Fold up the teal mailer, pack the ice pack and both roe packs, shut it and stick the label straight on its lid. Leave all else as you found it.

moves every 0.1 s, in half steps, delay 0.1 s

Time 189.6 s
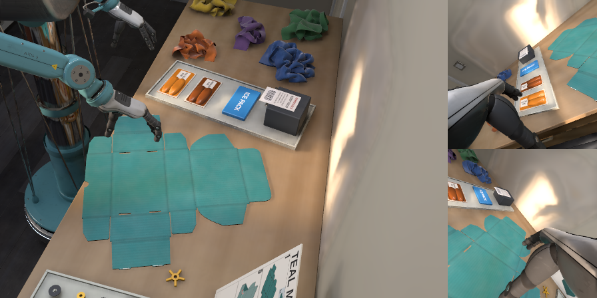C547 R452708456500600500600500503096t515488623i521606624m504606625e370619438 L438716562500600500400500497096t515512623i521394624m504394625e376671625

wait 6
Le508504503
Le526504514
L500500500e541500523
Le546494523
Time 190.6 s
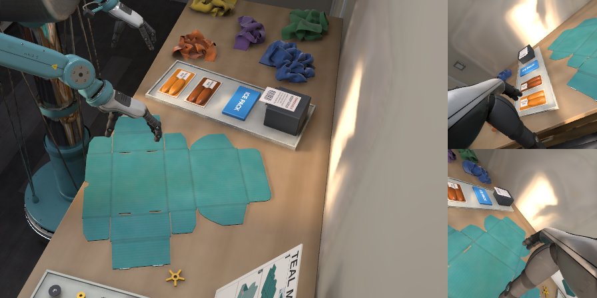C547 R452708456500600500600500503096t515488623i521606624m504606625e370619437 L438716562500600500400500497096t515512623i521394624m504394625e381672628

hold
hold
hold
hold
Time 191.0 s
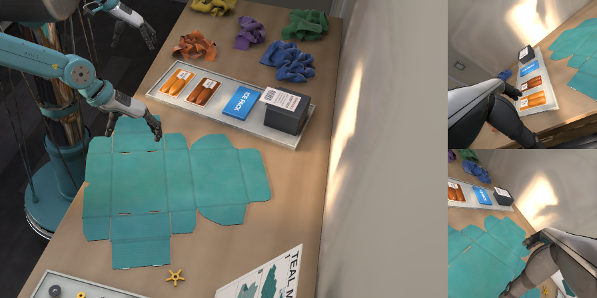C547 R452708456500600500600500503096t515488623i521606624m504606625e370619437 L438716562500600500400500497096t515512623i521394624m504394625e384671629

hold
B500499500
B499494501
B497485502
B494475502
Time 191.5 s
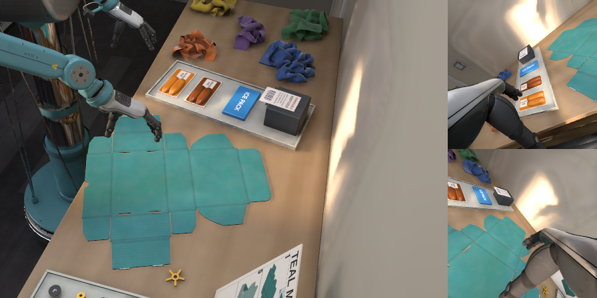C547 R452707455500600500600500504096t515488623i521606624m504606625e370619436 L438716561500600500400500497096t515512623i521394624m504394625e384671628

B493467503
B491460504
B490453504
B489447505
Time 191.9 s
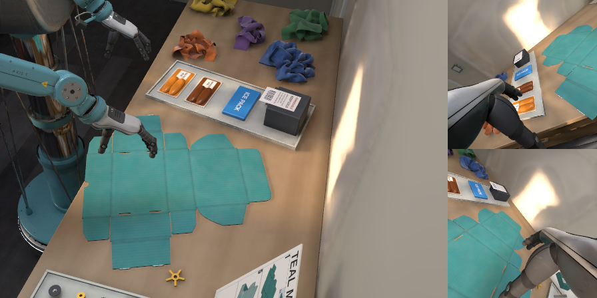C547 R450708440500600500600500505096t515488623i521606624m504606625e369619423 L435716546500600500400500496096t515512623i521394624m504394625e381671615

B488442506
B487439506
B486436506
B486434506
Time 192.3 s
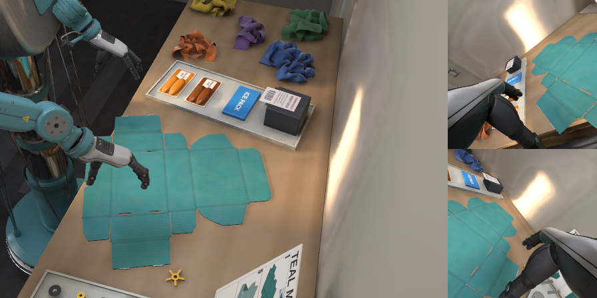C547 R448708414500600500600500506096t515488623i521606624m504606625e367619397 L431716520500600500400500494096t515512623i521394624m504394625e376671589

B486433506
B486434507
B486436507
B487439506
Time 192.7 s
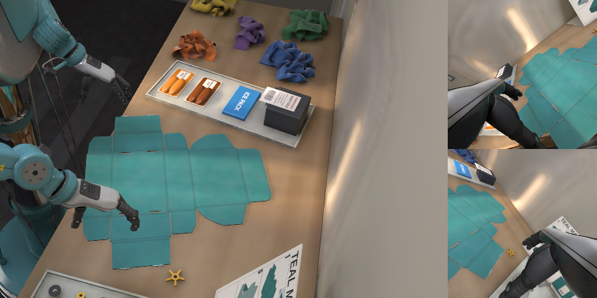C547 R445708383500600500600500509096t515488623i521606624m504606625e365619360 L426716488500600500400500492096t515512623i521394624m504394625e369671553

B488443505
B489449505
B490455504
B492461504
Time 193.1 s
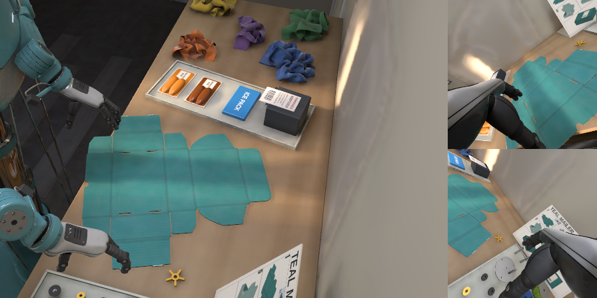C547 R444708363500600500599500510096t515488623i521606624m504606625e364619342 L423716468500600500400500490096t515512623i521394624m504394625e366671534

B494469503
B495478502
B497486501
hold
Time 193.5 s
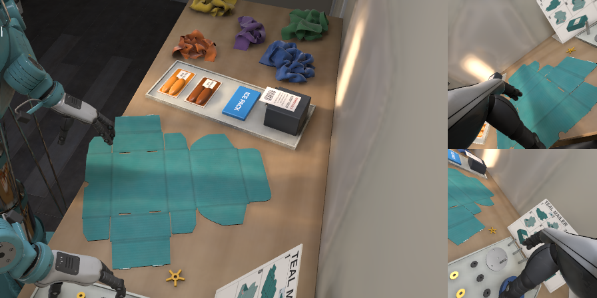C547 R444708351500600500599500511096t515488623i521606624m504606625e364619327 L422716456500600500401500489096t515512623i521394624m504394625e364671520

hold
hold
hold
hold
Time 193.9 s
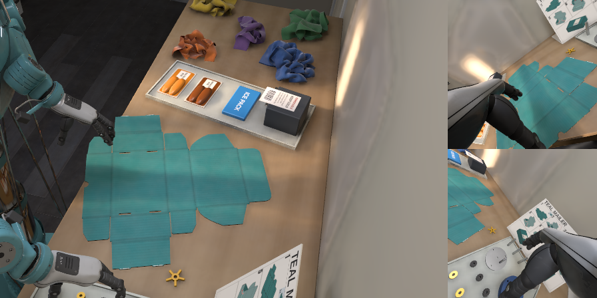C547 R444708351500600500599500511096t515488623i521606624m504606625e364619326 L422716456500600500401500489096t515512623i521394624m504394625e364671519

hold
hold
hold
R516518534499500503500t500502501i500498501m500497500e500554520 L522512534499500503500t500498501i500502501m500503500
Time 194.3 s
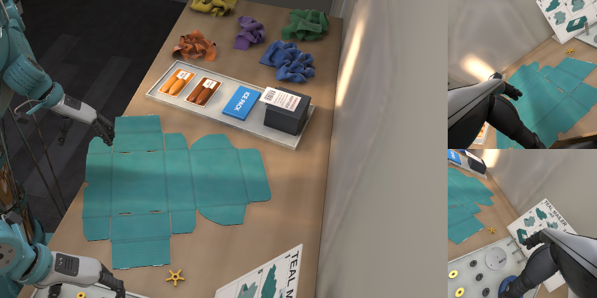C547 R444708351500600500599500511096t515488623i521606624m504606625e364619326 L422716455500600500401500489096t515512623i521394624m504394625e364671518

R534536568t500508501i500492501m500492500e506600541 L544526566t500492501i500508501m500508500
R546542591500500504500t500511501i500489501m500488500e522614556 L557532584500500504500t500489501i500511501m500512500
R548542595t500512500i500487500m500488500e533600562 L558534588500500504500t500488500i500513500m500512500
R545544594500498504500t500512500i500489500m500488500e540590567 L560532587500498504500t500488500i500511500m500512500
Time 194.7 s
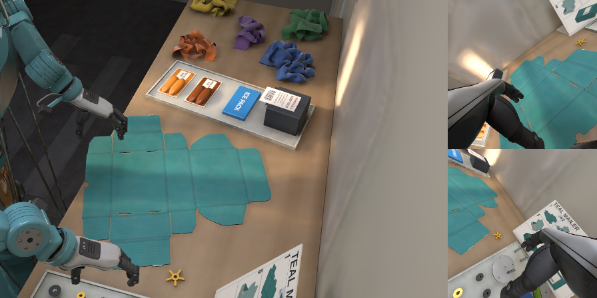C547 R452716367497600499599503511081t515499624i521594626m504595625e368640337 L432722471497600500401497489081t515501624i521406626m504405625e367670529

R545544592t500503500i500499500m500499500e544578572 L557532584500498504500t500497500i500501500m500501500
R545544592499500503500t500513500i500492500m500495499 L557532584497500503500t500487500i500508500m500505499
R545544592499500503500t500505500i500496500m500496500 L557532586497500503500t500495500i500504500m500504500
R545544592500500504500i500496500 L557532586500500504500i500504500
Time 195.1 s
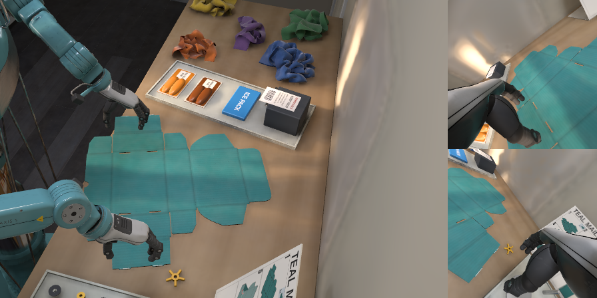C547 R461726386494600499599506511062t515510624i521585626m504588625e378655353 L444729489493600499401493489062t515490624i521415626m504412625e372666539

R544544590500498504500t500503500i500498500 L557532584500498504500t500497500i500502500
R544544590500498504500t500499500i500499500m500498500 L555534585t500501500i500501500m500502500
R542546586499500503500 L553536581499500503500
R532556565 L539548561499500503500
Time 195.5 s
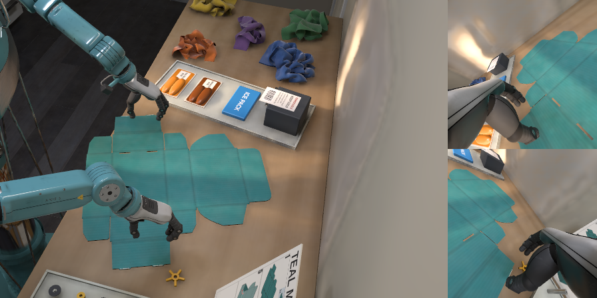C547 R470735405490599499599510512059t515510624i521584626m504585625e389663372 L456736507490600499401490488059t515490624i521416626m504415625e378662543

R520564539500500500500 L524558537
R508546516 L509542514
R501518502500500500500 L503516501
hold
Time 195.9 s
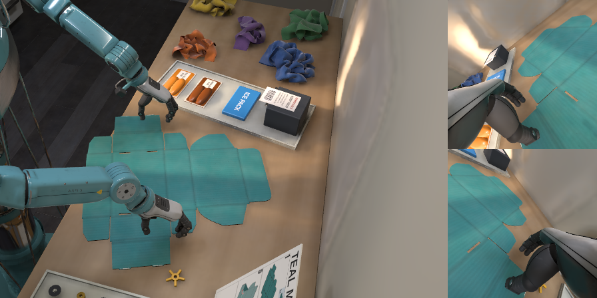C547 R473745411489599499599511512060t515509624i521584626m504585625e394664381 L459745512490599498401490488060t515491624i521416626m504415625e382662540

hold
R500500500
hold
hold
R500524500 L497524499
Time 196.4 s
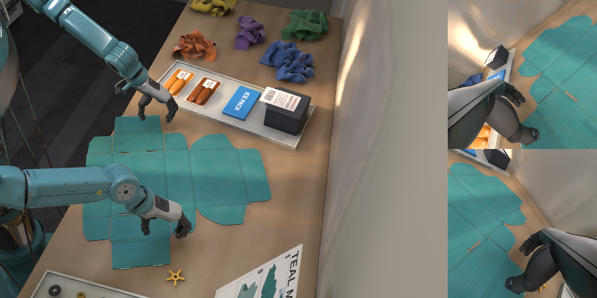C547 R473745411490599498599511512060t515509624i521584626m504585625e394664381 L459745512490599499401490488060t515491624i521416626m504415625e382662540

R503544501 L497546499
R503546501 L500546500
R500534500 L502532499
R498518501 L500518500
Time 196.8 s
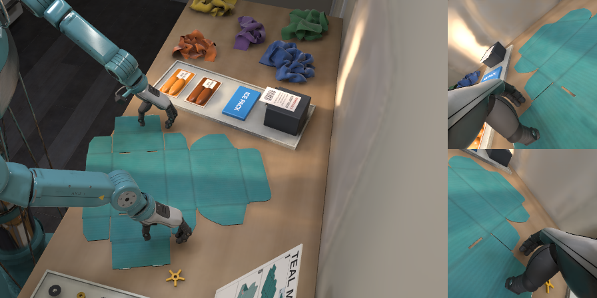C547 R473752411489599499599511512060t515509624i521584626m504585625e398663386 L459752512490599499401490488060t515491624i521416626m504415625e384663534

L496510500501500502500
Ri501502500 Li501498500
R497508499
Li501498500
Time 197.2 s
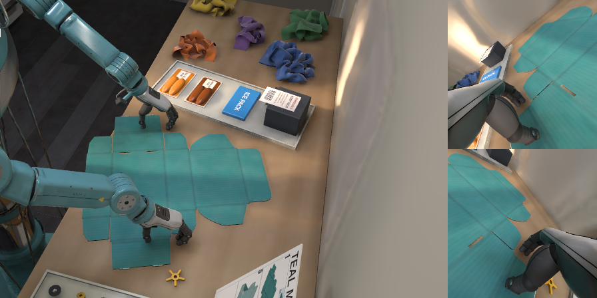C547 R474753411491600499599509512059t515509624i521583625m504584625e398663386 L460753512491600499401491488059t515491624i521417625m504416625e384663534

R491506504 L493506499i501497500m500500501
R482504513 L488504497
R478502534i501502500 L491504513e498496519
R483502559499502503500m500500501 L499504547499502503500e506488528
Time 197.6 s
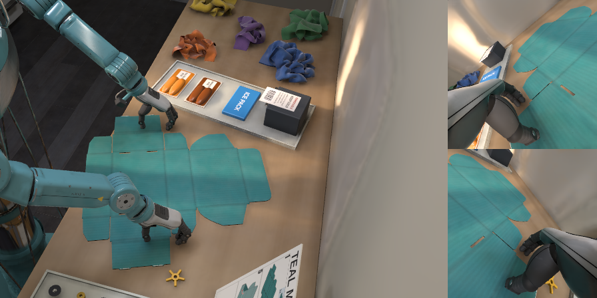C547 R472753412491600499599509512061t515509624i521585625m504584625e395665387 L459753511491600499401491488061t515491624i521415625m504414625e383663535

R490502560 L506504557i500501500e510486526
R496502535 L506504537
Ri500499500
R498504501m500501500
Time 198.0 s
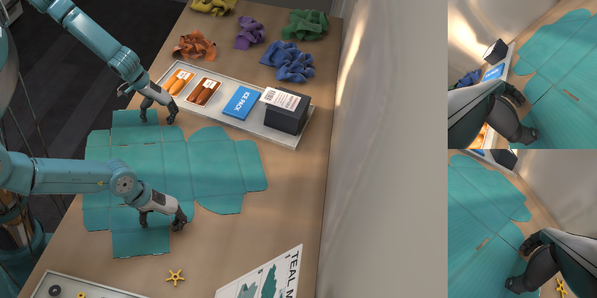C547 R470753421490600498599510511060t515509624i522586625m504584626e395665392 L460753519491600498401490489059t515491624i522415625m505418625e384661539

Ri500499501 Lm499497501
Li499501501 B499501499
Lm499497501 B495506491
Ri500499500 Lm499496500 B487516475
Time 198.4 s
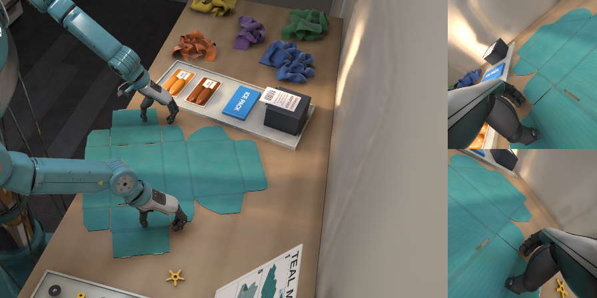C547 R470753421490600499599510511060t515509624i521585626m504584625e395665392 L460753519491600498401490489059t515491624i521415625m504417625e384661539

B477526458
Ri499495500 Li501501500m500497500 B470535446
B466541438
Rm500499500 B466542436
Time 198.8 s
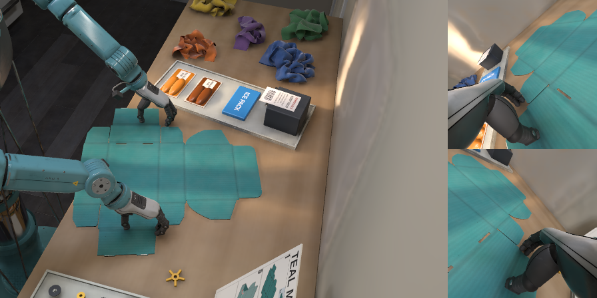C547 R456753418491600500600509500061t515509624i521586626m504585625e377665397 L457753516491600500400491500062t515491624i520415626m503414625e384661544

Ri500497500 Lm501501500 B468540439
Ri500497499 Li501501499 B472534447
Lm501502500 B479525460
Lm501502500 B488514477
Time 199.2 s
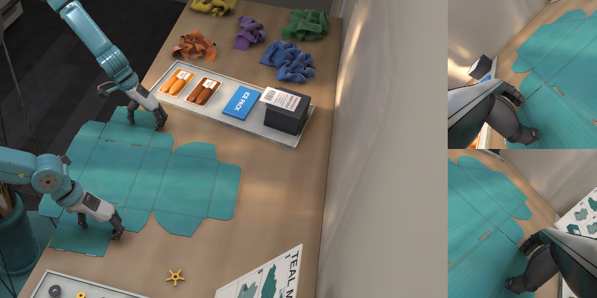C547 R429753416490600502597510480059t515509624i521583625m504585625e346665412 L449753512491600502403491520061t515491624i521416625m504413625e384661554

Ri500501500 Lm500503500
hold
Ri500502501 Lm500502501
R499502498 Li500499501
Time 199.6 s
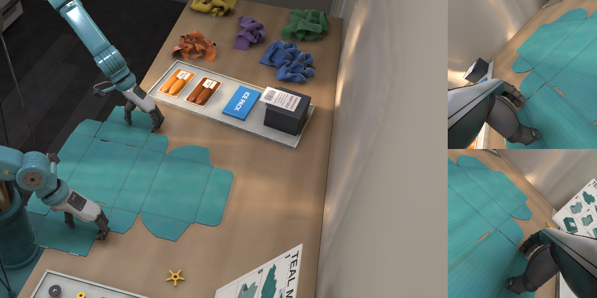C547 R426753416490599502597510477058t515509624i521582625m504583625e345665413 L449753511491600502403490523059t515491624i521417625m504416625e384661555

Ri500503500m500502500
Ri500503500
Ri500503500 Li500499500m501500501
Lm501499501
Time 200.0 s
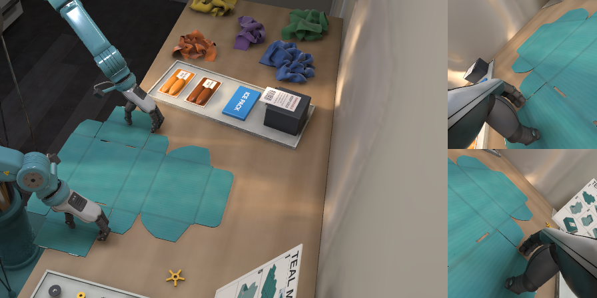C547 R426753416490599502597510477059t515509624i521583625m504584625e345665413 L449753511491600502403490523059t515491624i521417626m504417625e384661555

Ri500504500
Li499498500
R502500499500500500500t500499500i500506500m500501500 L502500499500500500500t500501500i500498500m500497500
R502490499t500494500i500511500m500506500 L503488503t500506500i500494500m500491500
R501476497i500511499 L507474506m500490500
R501468497i500503500 L508466507m500495500
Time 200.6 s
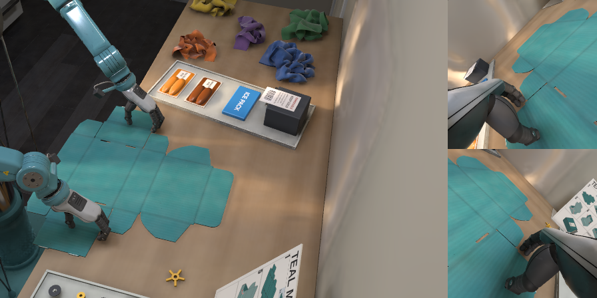C547 R426752416490600502597510477064t515508624i521589626m504586625e344665412 L449752511491600502403491523064t515492624i521414626m504414626e384661556

R502468495i500498500 L508464507
R501478497 L506476504m500502500
L503490503
Ri500499500
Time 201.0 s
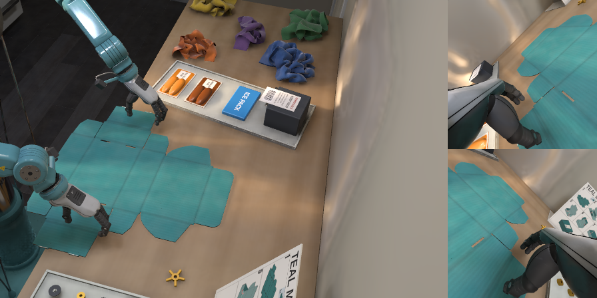C547 R426746415490600502597510477072t515503624i521591625m504590625e341666410 L451745513491600502403491523072t515497624i521410625m504409626e385660561

hold
hold
R502500499
hold
R500498500e498506496 Le503504505
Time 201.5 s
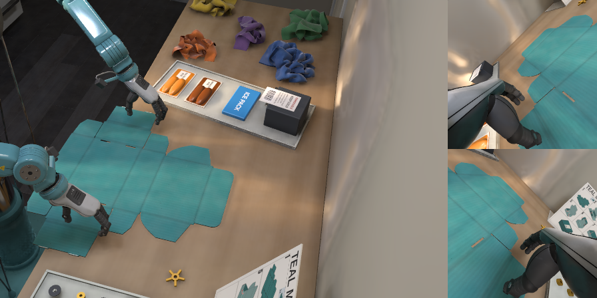C547 R426746415490599502597510477072t515503624i521591625m504590625e341666410 L451745513491600502403491523072t515497624i521410625m504410626e385660561

Re495512494 Le502508508
Re492516493 Le501514511
Re492520493 L502498499e501516513
Re492522493 Le500518515
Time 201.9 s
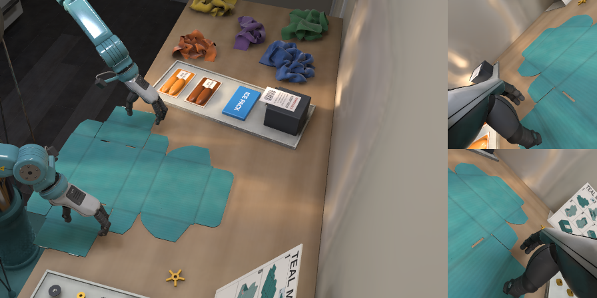C547 R426746415490599502597510477072t515503624i521591625m504590625e340669408 L451745513491600502403491523072t515497624i521410625m504410626e385662563

Re493524490 Le501520517
Re493528490 Le501522517
Re493532490 Le502526519
Re492534488 Le502528519
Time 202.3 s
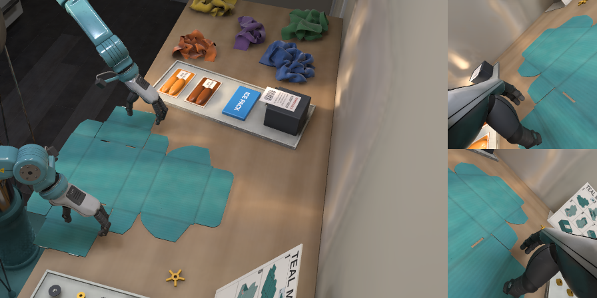C547 R426746415490599502597510477072t515503624i521591625m504590625e338675406 L451745513491600502403491523072t515497624i521410625m504410626e385667567

Re492536488 Le503528521
Re494536487 L500498500e505530520
Re496538486 Le505532520
R502498499e497540488 Le506532517
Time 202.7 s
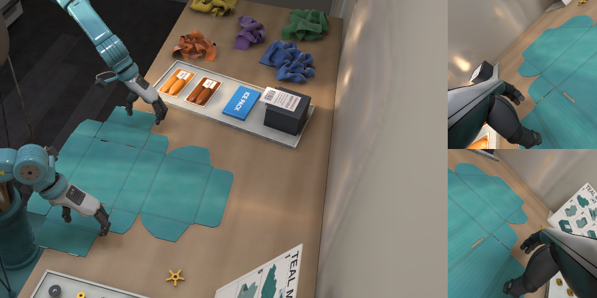C547 R426746415490600502597510477072t515503624i521591625m504590625e337682403 L451745513491600502403491523072t515497624i521410625m504410626e386673571

Re497540488 Le506532517
Re499540487 Le508532516
Re501540488 Le508532516
Re501540488 Le509532514
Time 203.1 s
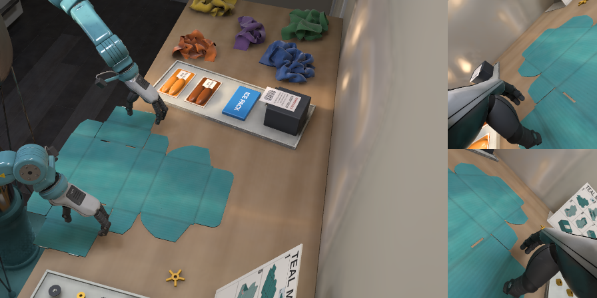C547 R426745415490600502597510477072t515503624i521591625m504590625e336691401 L451745513491600502403491523072t515497624i521410625m504410626e387680575

Re504538489 Le509532514
Re504538489 Le508532512
Re505538491 Le510532511
Re507538490 Le510532511
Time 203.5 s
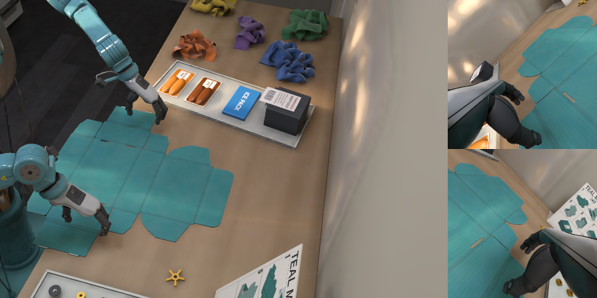C547 R426745415490600502597510477072t515503624i521591625m504590625e337699399 L451745513491600502403491523072t515497624i521410625m504410626e389687577

Re507538490 Le511532510
Re508538490 Le511532510
Re509538491 Le512532508
R500500500e512538492 Le512532508
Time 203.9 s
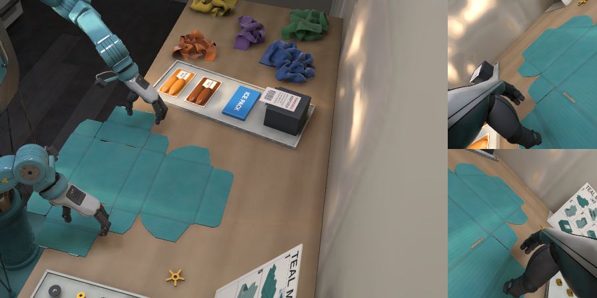C547 R426745415490600502597510477072t515503624i521591625m504590625e338705397 L451745513491600502403491523072t515497624i521410625m504410626e391692579

Re512538492 Le514532507
Re514538491 Le514532507
Re515538491 L500500500e514532507
R500502500e515534493 Le513530505
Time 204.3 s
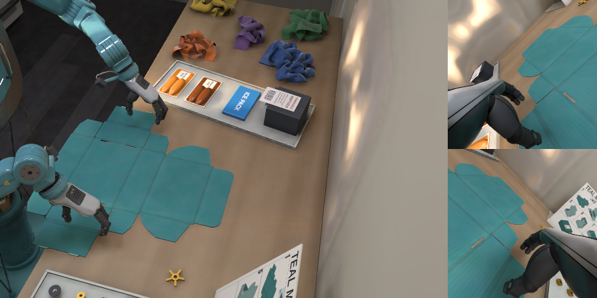C547 R426745415490600502597510477072t515503624i521591625m504590625e341715395 L451745513491600502403491523072t515497624i521410625m504410626e394701581

R500502500e513528494 L500502500e512524503
Re512522497 Le510518502
Re510518498 Le507516501
Re508516498 Le506514499
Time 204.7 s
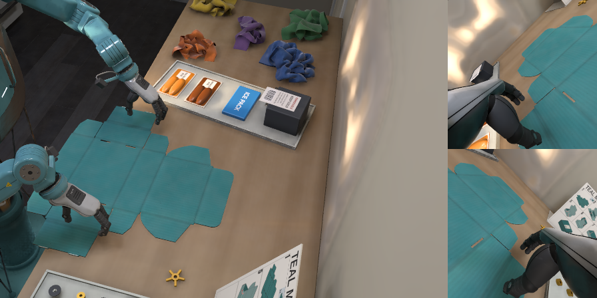C547 R426745415490600502597510477072t515503624i521591625m504590625e343720394 L451745513491600502403491523072t515497624i521410625m504410626e396704581

L500502500
R500502500e505508497 Le504508500
Re504508498
hold
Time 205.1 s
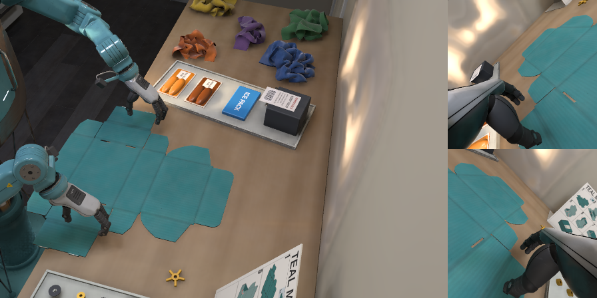C547 R426746415490600502597510477072t515503624i521591625m504590625e344722394 L451745513491600502403491523072t515497624i521410625m504410626e397706582

hold
hold
hold
L501502497
R505502497 L505502496 B498500500
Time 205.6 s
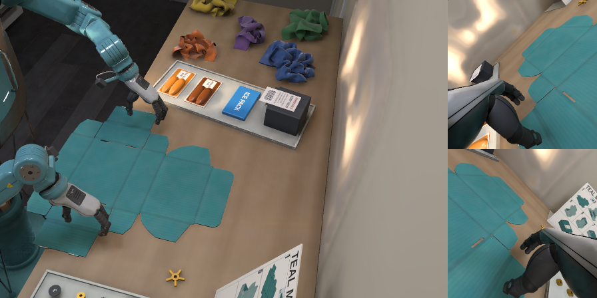C547 R426746415490600502597510477072t515503624i521591625m504590625e345723394 L451745513491600502403491523072t515497624i521410625m504410626e397707582

R510502493 L510500493 B495501500
R515500491 L514500491 B491503500
R517498490 L518500492 B489503500
R522498490 L522500490 B488503500
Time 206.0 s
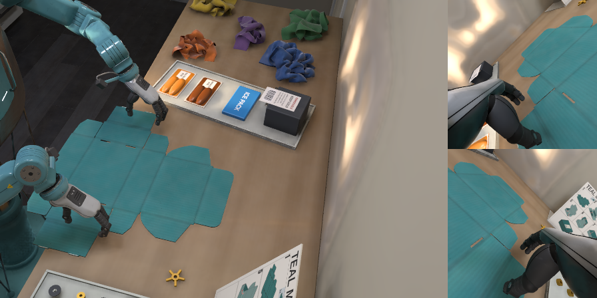C547 R426746414490599502597510477072t515503624i521591625m504590625e344722395 L451745512490600502403490523072t515497624i521410625m504410626e396707581

R521500488 L521500488 B488503500
R517502490 L519502489 B490503500
R512500492 L514500491 B493502500
R509500496 B496501500
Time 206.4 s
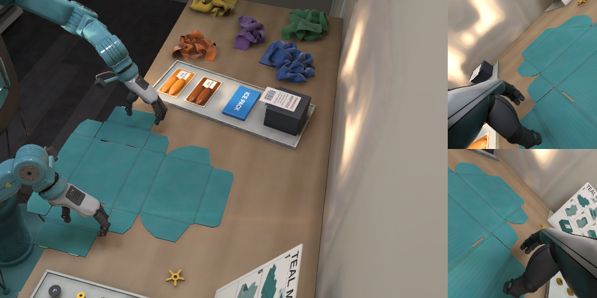C547 R425746415490599502597510477072t515503624i521591625m504590625e342721397 L450745513490600502403490523072t515497624i521410625m504410626e394707580

L504500498
hold
hold
hold
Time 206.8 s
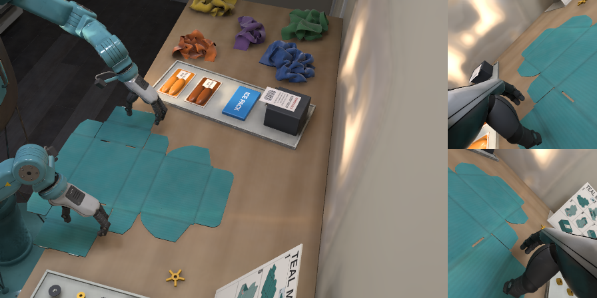C547 R426746415490599502597510477072t515503624i521591625m504590625e342721397 L450745513491600502403490523072t515497624i521410625m504410626e394707579

hold
R496502539501490497500t500497500i500502500m500503500 L513492505495504503500t500503500i500497500m500497500
R490504579500478496500t500494500i500506500m500506500 L526482508487506506500t500506500i500494500m500494500
R488504598499474494500 L532478512483508506500
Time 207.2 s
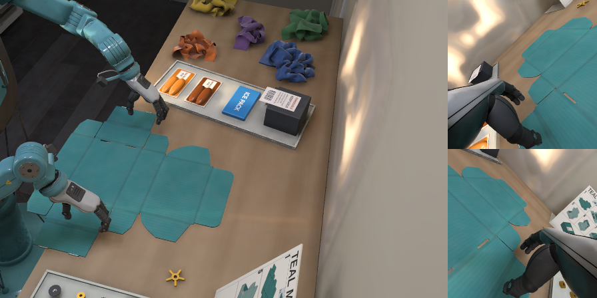C547 R425746423492600502598508485077t515501624i521593625m504593625e342722400 L453743513489599498404489525077t515499624i521407626m504407626e394706580

R487504596499474494500 L530480513483508506500
R486504594499474494500 L529480511485508505500
R485506595502474495500 L531480510485508507500
R485506595502474495500 L532480512484508508500
